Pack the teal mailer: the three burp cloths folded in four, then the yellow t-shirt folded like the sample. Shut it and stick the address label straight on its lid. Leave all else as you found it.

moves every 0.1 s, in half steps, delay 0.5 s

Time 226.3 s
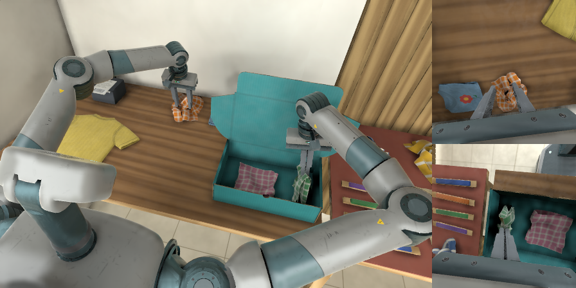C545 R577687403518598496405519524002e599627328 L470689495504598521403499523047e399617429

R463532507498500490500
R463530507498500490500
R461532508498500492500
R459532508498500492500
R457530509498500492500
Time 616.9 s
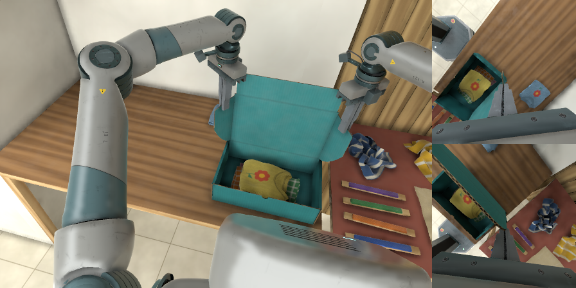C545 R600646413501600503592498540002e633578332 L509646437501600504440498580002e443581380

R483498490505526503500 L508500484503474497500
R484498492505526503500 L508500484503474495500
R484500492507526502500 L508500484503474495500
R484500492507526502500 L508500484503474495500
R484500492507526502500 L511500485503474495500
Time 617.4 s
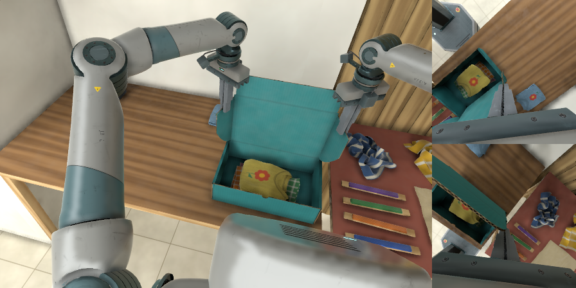C545 R598646411502600506597496523002e634575330 L510646435501600507427496569002e441579378

R484500492505526503500 L511500485503472495500
R484500492505528503500 L511500485503472495500e503490495
R482500492505528503500 L511500485505472495500
R482500492507528502500 L511500485505472495500
R482500494507528502500 L513500487505472495500
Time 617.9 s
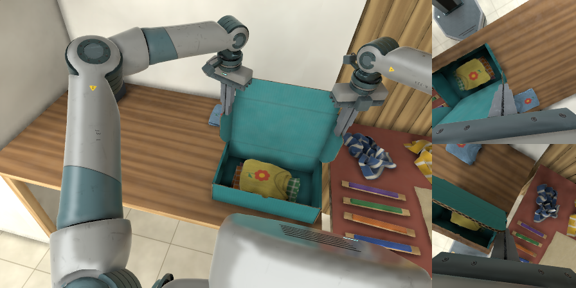C545 R596647410503600510600497503002e634573328 L512647432502600510415497553002e439577377

R482500494507528504500 L513500487504472493500
R482500494505530505500 L513500487504470493500
R481500496505530505500 L513500487504470493500
R481500496505530505500 L513500487504470493500
R483500496507528504500e488488501 L514500488502472493500
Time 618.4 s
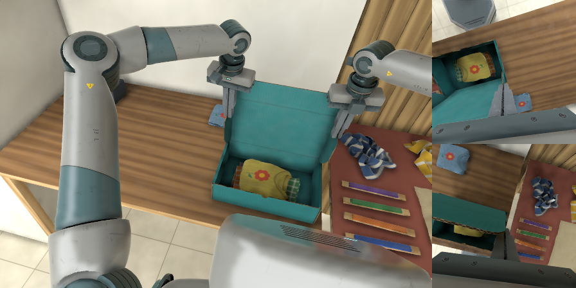C545 R593647409504599513598498482002e634571327 L513647430503599513406498533002e439575376

L512500491502480493500
R491498496502508501500
hold
R494498499500500502500
hold
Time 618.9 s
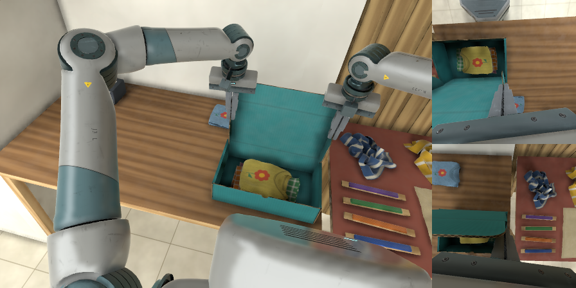C545 R591648408505599516592502460002e633569326 L515648428504599516401502511002e438573375

hold
R492500492504496501500 L502502491504504499500
R488506484510496500500 L500506482510506498500e486494493
R486510475516494498500 L498510474516508496500e475490490
R485514471518494498500 L497514470517506494500
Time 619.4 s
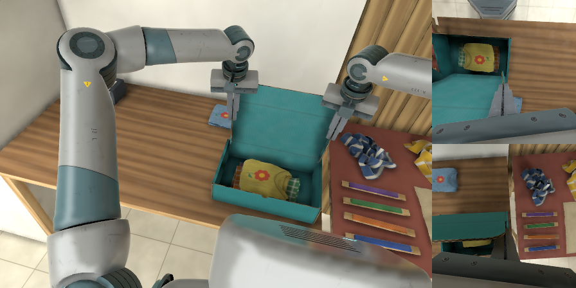C545 R590648408505598517590503456002e633567325 L516648428504598517400503506002e438573375

R485514471517494496500 L497514470517506494500
R485516471517496496500 L497516470517504494500
R485518473517496496500 L497518470517504494500
R485518473518496498500 L497518470517504494500
R485520473516494498500 L497520470517506494500
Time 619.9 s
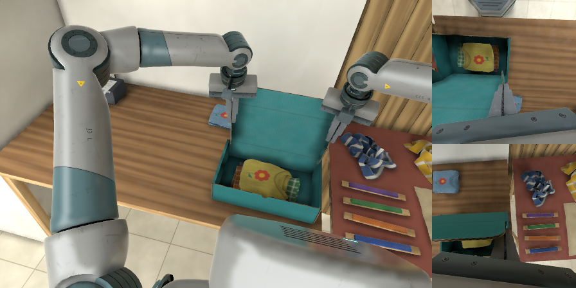C545 R589649405506597525590505457003e635565322 L515649425506597524400504508002e434571373

R487520472516494498500 L497520470515506494500
R487522472516494496500 L497522470516506496500
R488524474517496496500e520524499 L497522472516504496500
R488524476517496496500e524532505 L500524473517504496500e489504498
R488524476517496496500 L498524474517504494500e492506500
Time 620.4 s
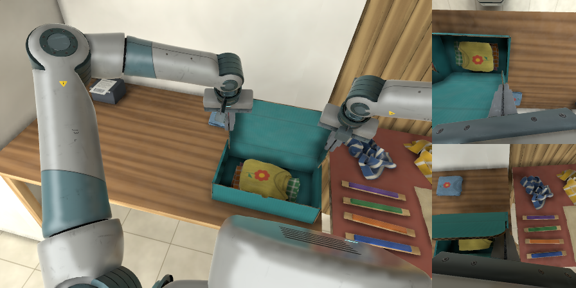C545 R588653399510592538591507458003e638563317 L513653420510592538401507510002e427570370

R489524478517494496500 L498524476517504496500e493510504
R489526478517494496500 L498526476517504496500e494516508
R489522482514496497500 L499520480514504497500
hold
hold
